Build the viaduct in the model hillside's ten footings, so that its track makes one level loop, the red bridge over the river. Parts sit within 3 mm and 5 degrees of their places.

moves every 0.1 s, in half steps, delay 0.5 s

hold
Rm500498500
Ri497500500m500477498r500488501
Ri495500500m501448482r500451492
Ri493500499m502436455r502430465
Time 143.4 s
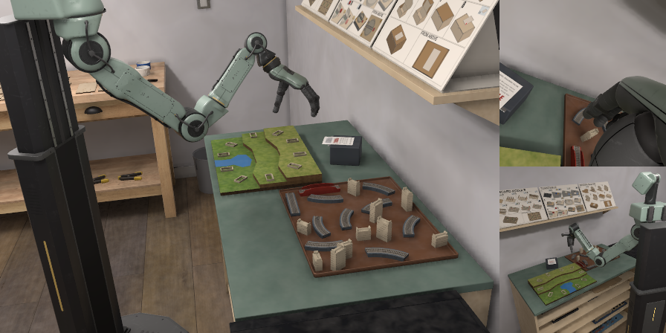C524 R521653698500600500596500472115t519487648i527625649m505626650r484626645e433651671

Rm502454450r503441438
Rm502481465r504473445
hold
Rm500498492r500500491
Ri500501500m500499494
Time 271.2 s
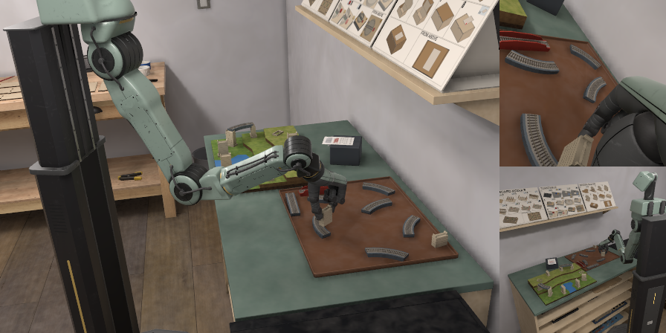C524 R532695600501600499571500571019t520530648i521583650m508554576r486552567e438670600

R463492595503470501500
R461492596501470502500
R459492597501472502500
R458492595503472501500
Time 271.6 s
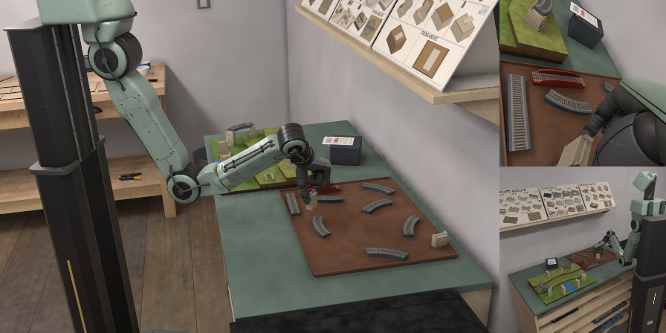C524 R524694622502600499554500584019t520530648i521583650m508554576r486552567e434673607

R458490595503472501500
R458490593502470499500
R458492593502470499500
R456496593503470501500
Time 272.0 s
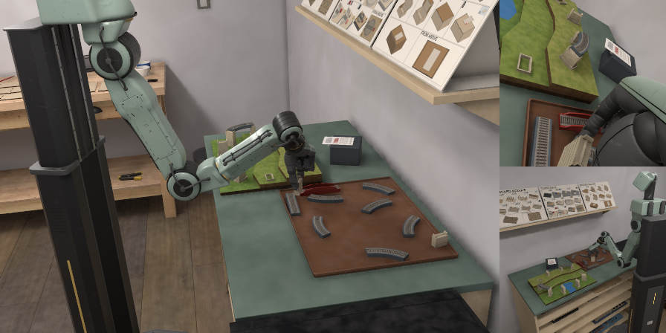C524 R515692644501600499533500594019t520530648i521583650m508554576r486552567e432673613

R459502588503472501500
R462510581503476501500
R471522561503482501500
R482534537502488499500
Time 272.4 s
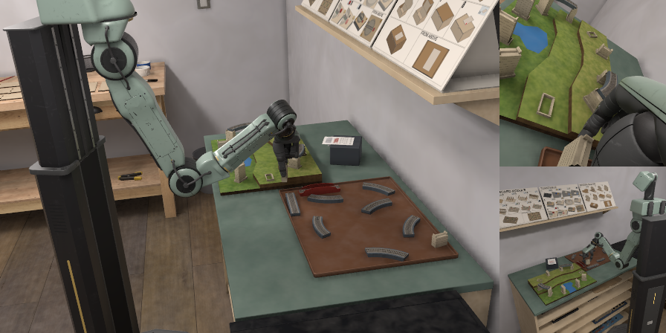C524 R505690665502600500511500599019t520530648i521583650m508554576r486552567e432673620

R490530516502494499500
R497514503
R500502500
hold
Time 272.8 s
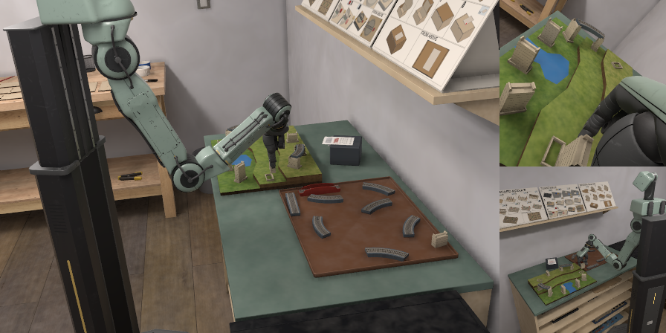C524 R497692682501600500493500600019t520530648i521583650m508554576r486552567e431673625

hold
R500510500
R500520500
R498518501
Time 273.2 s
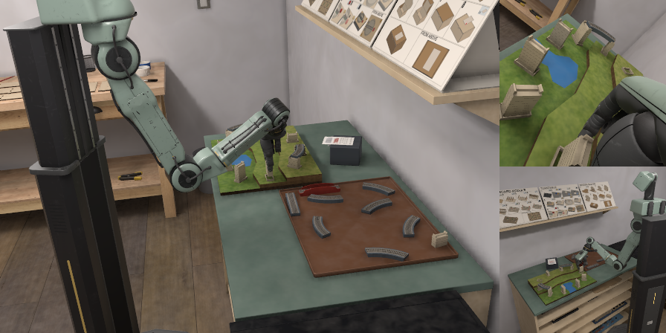C524 R496696684502600501490499599019t520530648i521583650m508554576r486552567e430673626

R498512501
R500508500
hold
hold
R500502500t502509498i501491498
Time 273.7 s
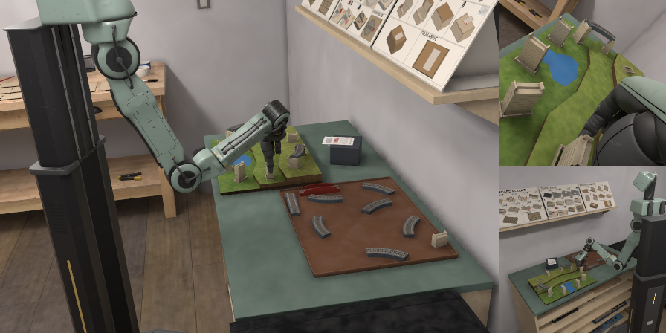C524 R496699684501600501490499599019t520530648i521583650m508554576r486552567e429674625

Rt500503500i500497500
Rt500499500i500501500
hold
R500502500499502503500t500499500i500501500
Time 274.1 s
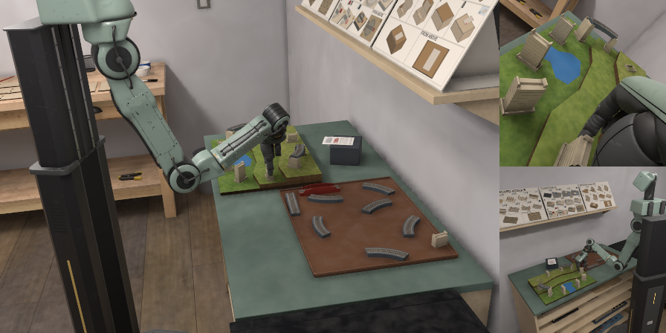C524 R496700684502600501490499600019t520530648i521583649m508554576r486552567e428674625

R500498500i500501500
R500494500500500500500t500497500i500503500
R502486499t500494500i500505500m500499504r500498503
R505470496t500495500m500499507r500497507
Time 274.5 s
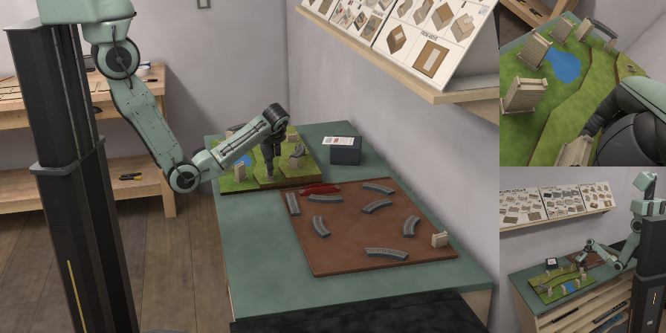C524 R496700684502600501490499599022t520528649i520584650m508554576r486552567e428674625

R515456493i499502500m500500507r500497508
R544464480499500504500i499501500m500500507r500499507
R573482467499500509500m500500507r500500505
R590500459499500511500
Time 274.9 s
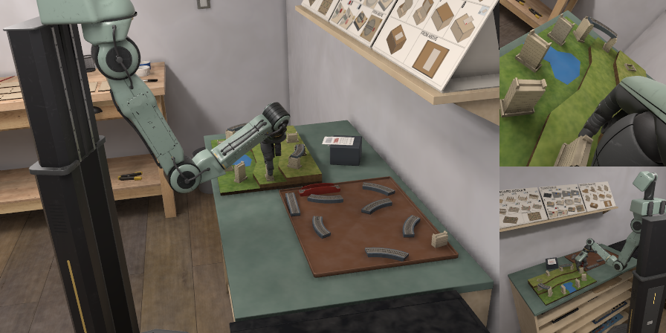C524 R496699684501600501491500600026t520525649i520587650m508553577r486551568e429674625

R593514456497500509500r500500502
R589520455497500509500
R583520457498500507500
R576522462499500504500m500500501
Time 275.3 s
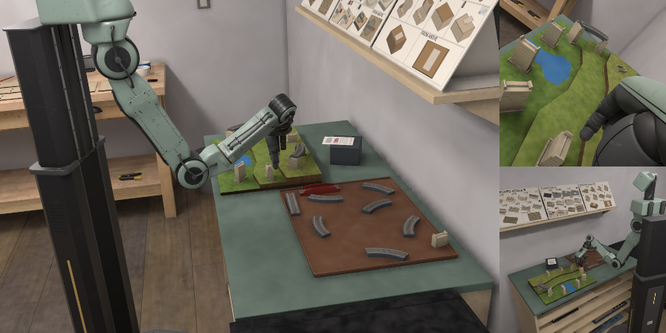C524 R505692680498600500491500600029t520522649i519590650m508553586r486549577e439669626

R569526466497500505500
R554530473497500503500
R534532481498500501500
R516524491
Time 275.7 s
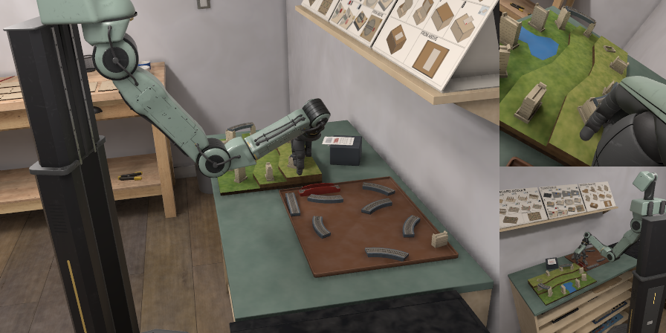C524 R524696670489599499490500600030t520522649i519590650m508553589r486549579e457659625

hold
R500500500
hold
Rt500501500
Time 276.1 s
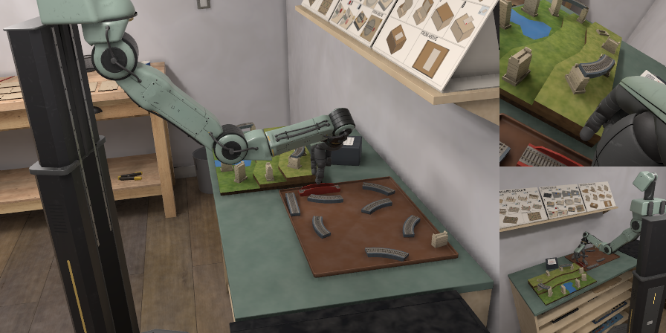C524 R536703664485599497490501599030t520522649i519590650m508553590r486549579e468650623

Rt500504500i500496500
Rt500503500i500497500
Rt499500500i500500501
Rt500501500i500498500
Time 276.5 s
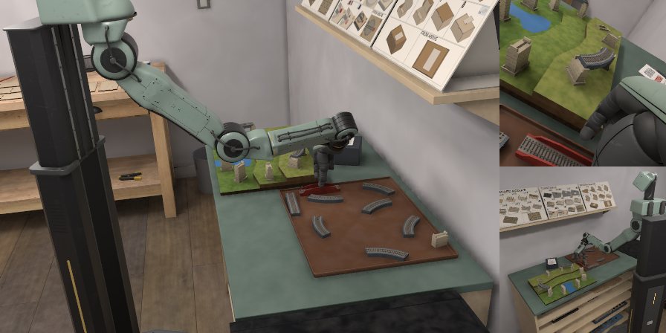C524 R537703664486599497490501600030t520522649i519590650m508553590r486549579e468650623

Rt500504499i500496499m500500499
Rt500499500i500498500m499500500
R500510500t500501500i500499500
R500524500502498499500t500504500i500495500m500500499r500500499
R500528500t500501500i500499500m500500501r500500501
R500524500t500499500i500501500m500500501
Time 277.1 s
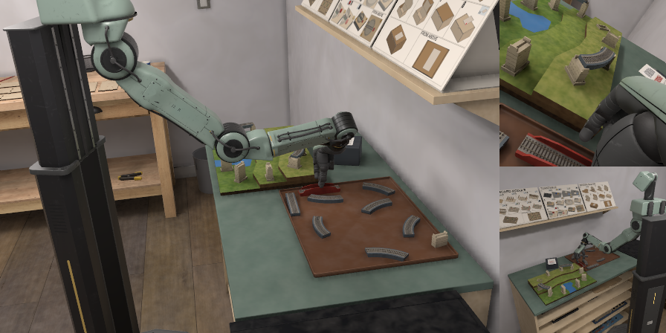C524 R537704664486599497490501600024t520526648i520586650m508553589r486549579e468650623

R500514500m500500501r500500501
hold
hold
Rt500502500i500498500
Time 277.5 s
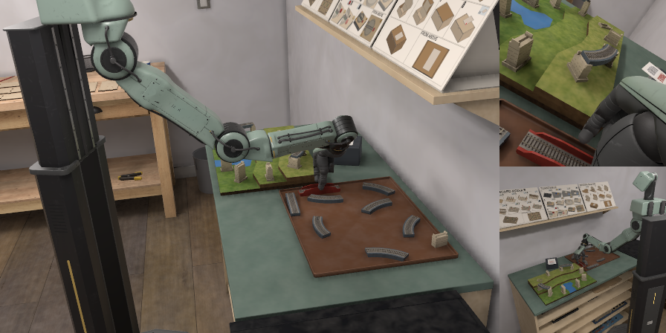C524 R537708664486599498489501599020t520528648i520583650m508552589r486549579e468650623

Rt500505500i500495500
hold
Rt500504500i500495500
Rt500503500i501495500
Rt500503500i501495500
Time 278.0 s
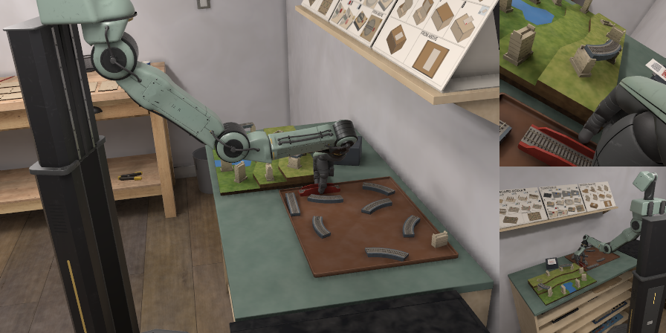C524 R537710664486599498489501599023t519526648i520586650m508552590r486549580e468650623

Rt500504500i501495500
Rt500502499i500497499
Rt500507499i500493498m500500497r500500497
Rt501511497i501488496m500499496r500500496
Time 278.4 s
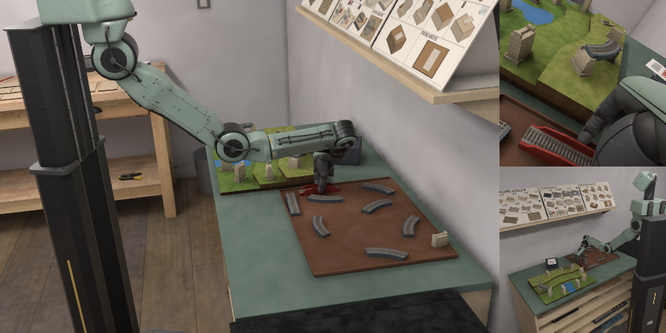C524 R537710664486599498489501599015t520532648i520580650m508552590r486549580e468650623

Rt501512497m500500496
Rt501513497i502488497m500500496r500500497
Rm500500496r500500497
Rm500500496r500500497
Rm500500496r500501497
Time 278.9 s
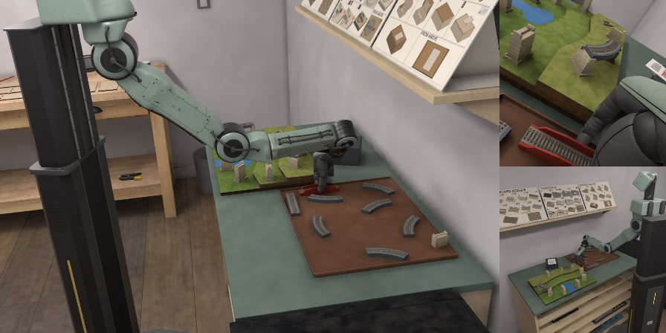C524 R537710664486599498489501599013t520532649i521577650m508552588r486549578e468650623

R500492500m500500496r500501497
R498468501
R497444503500502500500m500501497r500501497
R488422510500508500500
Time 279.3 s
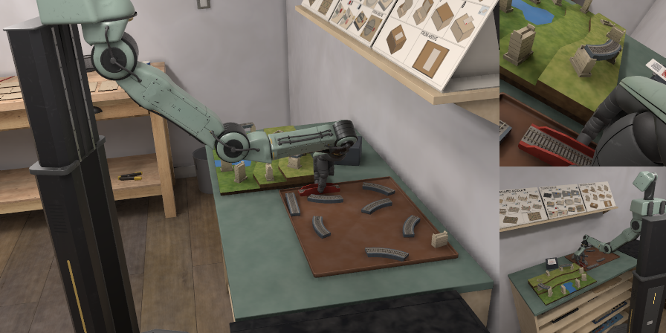C524 R537710664486599498489501599012t520533648i521577650m508552583r486549574e468650623

R479416519501512502500
R466428532501518502500m500501499r500501498
R456442541501524502500
R448458548500530500500
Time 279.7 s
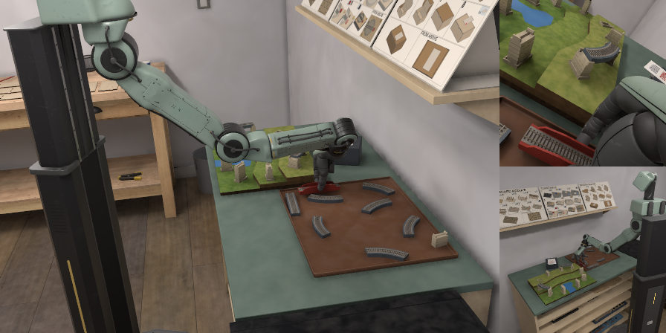C524 R537705664487599498490501599012t520533648i521577650m508552578r486550571e468650623

R441472554500534500500
R436486558501536502500
R436494556501536502500
R438498555501536502500
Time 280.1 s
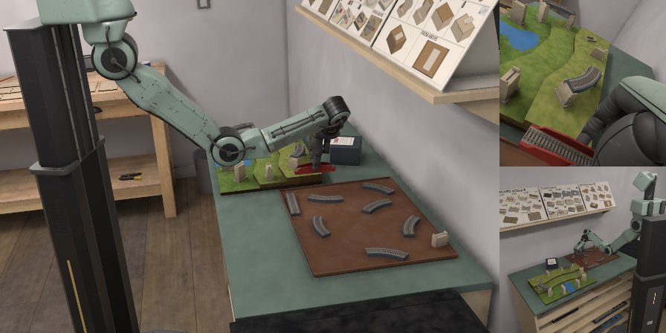C524 R531688669487599500501500600013t520533648i521577650m508554576r486551568e461656625

R438500555501534502500
R435502554500534500500
R435502552500536500500
R435502552500536500500
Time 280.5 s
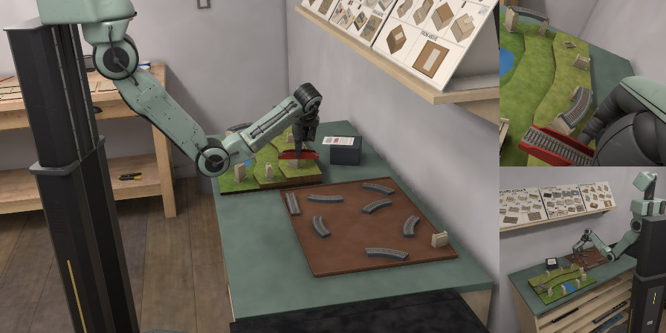C524 R518682681487599503528501596013t520533648i521577650m508554576r486551567e446666628

R435502552500534500500
R435502552500534500500
R433502553502534499500
R433502553502534499500
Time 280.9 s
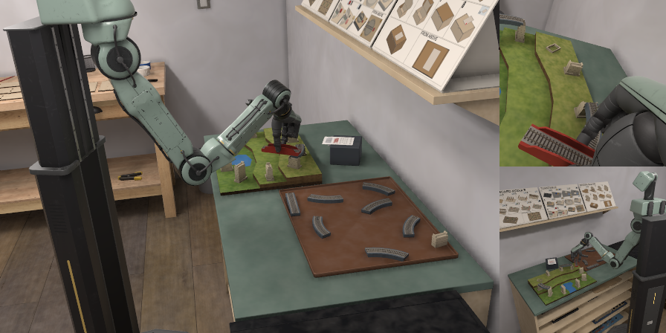C524 R504683694488599506553501585013t520533648i521577650m508554576r486551567e431672630

R434502550500534500500
R434502550501536502500
R434502550501536502500
R432502551500534500500
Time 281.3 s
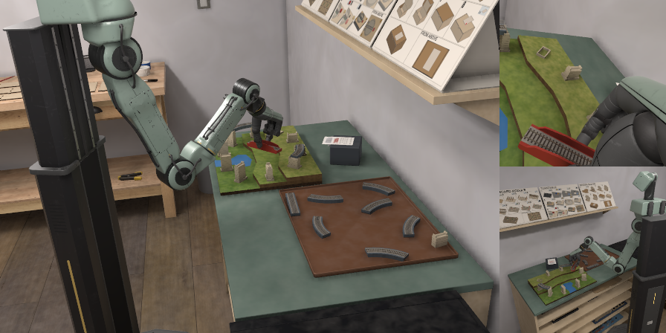C524 R489683706491599509574501567013t520533648i521577650m508554576r486551567e419676632

R432504551500534500500
R437508545499532503500
R443510539499530503500
R455516531500522500500
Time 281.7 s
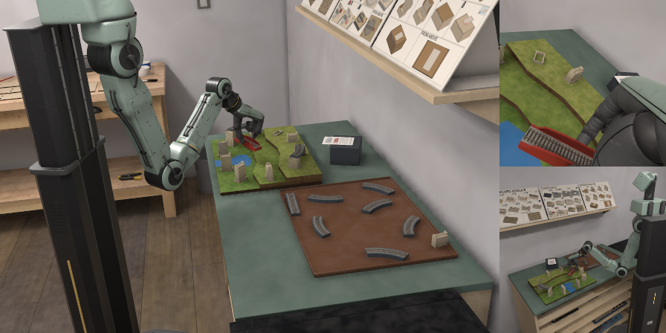C524 R474683717494599512590500544013t520533648i521577650m508554576r486551567e411676636

R469524522500516500500
R485518511
R495506504
hold
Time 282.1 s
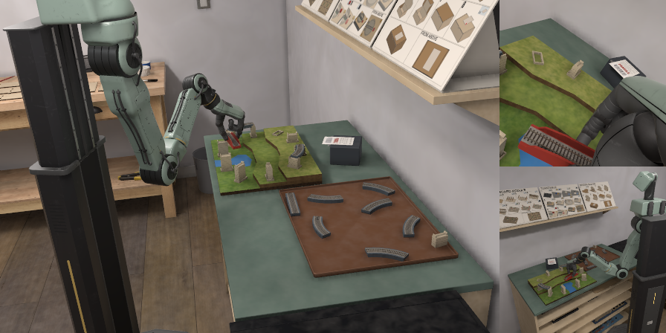C524 R460685727497599513598501519013t520533648i521577650m508554576r486551567e407675643

hold
R502508499501502502500
R502518499
R501518497
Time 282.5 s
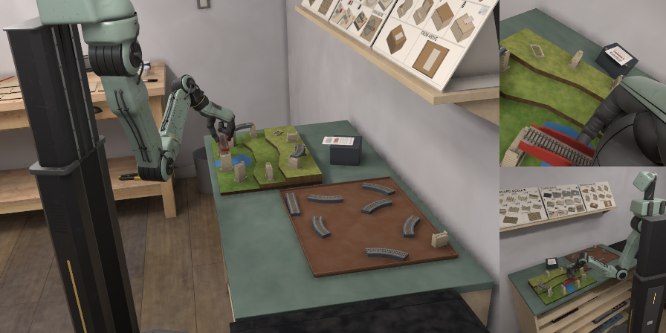C524 R454688731499599513600500509013t520533648i521577650m508554576r486551567e405674645

R501512497
R500506500
R500502500
Rt502512497
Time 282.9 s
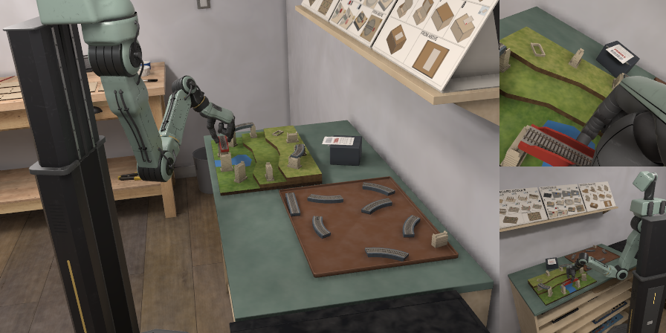C524 R454691732498599513600501508013t520533648i521577650m508554576r486551567e405675644

hold
Rt502509498i501491498
R500502500t500503499i500497499
Rt499500500i500501500
